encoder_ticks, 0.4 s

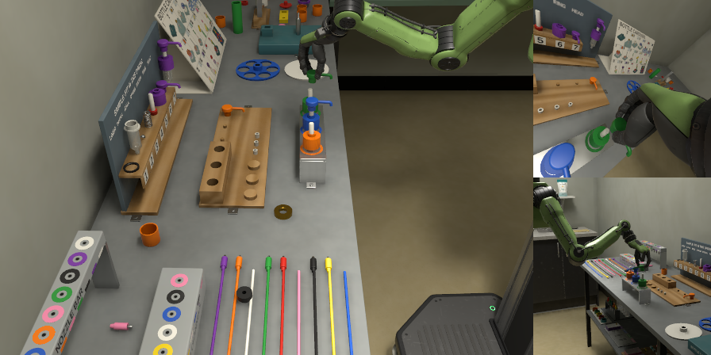R joints 15 30 106 -99 53, 505 -394 203, 0 0 -100, 56 -83 0, 24, tips 15 26 124, 24 64 125, 6 65 125, -10 43 56. Torso joints 815. Base. Camera 626 879 857, 1 -78 -62, -100 1 -3
2220,2392,3256,919,2656,24,15,26,124,24,64,125,6,65,125,-10,43,56,815,0,0,2048

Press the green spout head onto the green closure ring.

2218,2390,3256,920,2657,9,17,44,119,22,54,124,6,59,123,-10,43,56,815,0,0,2048
